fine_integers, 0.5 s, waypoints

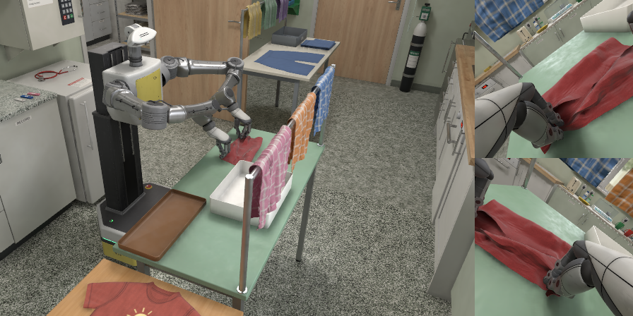R 584 -83 835, 3 2 -100, 100 0 3, 0, tips 18 49 134, 28 52 135, 6 48 134, -11 52 132. L 595 130 837, 2 -2 -100, -100 0 -2, 0, tips 16 -36 135, 26 -50 134, 5 -52 136, -11 -52 132. Base. Camera 1291 -1656 1847, -32 80 -51, 92 39 4
58444,-8292,83538,22155,22192,486,0,1839,4938,13350,2786,5208,13497,616,4802,13384,-1130,5160,13165,59521,12969,83698,22197,-22221,519,0,1602,-3591,13537,2573,-5038,13444,549,-5206,13599,-1100,-5156,13159,0,0,0

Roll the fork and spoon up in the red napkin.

58641,-8363,84209,22154,22190,482,0,2144,7445,12116,2018,3651,12851,559,4260,13087,-1131,5157,13167,59671,13009,84201,22210,-22215,516,17,2006,-7021,12149,2053,-3702,12813,540,-4215,13080,-1101,-5199,13155,-4,-1,0
